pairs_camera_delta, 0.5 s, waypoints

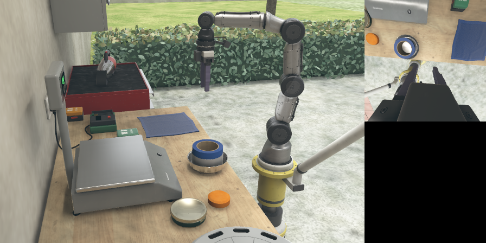R 85 -133 1276, 1 92 40, -23 -39 89, 40. Camera 659, 0 -92 -39

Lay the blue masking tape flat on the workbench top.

position x=+18 y=+181 z=-93 rotation rx=-0.3 ry=+0.0 rz=+0.1
